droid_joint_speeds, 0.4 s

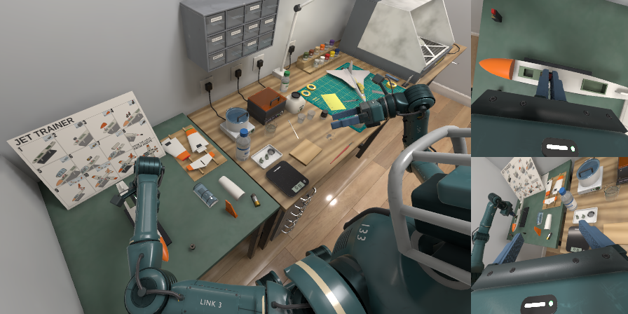R joints 54 42 -11 126 -94 90 37, 429 -146 1109, 49 70 -53, 56 -71 -43, 110. L joints 78 61 -73 77 -119 111 114, 470 519 895, -18 41 -89, 96 27 -7, 6. Torso joints 311. Base. Camera 91 378 1582, 55 -28 -78, -42 -91 2

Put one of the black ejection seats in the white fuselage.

[-0.01, 0.00, 0.01, 0.00, 0.00, 0.00, 0.00, 0.00, -0.04, 0.04, -0.04, 0.22, -0.14, -0.02, 0.18, 1.00, 0.000, 0.000, 0.000, 0.000]
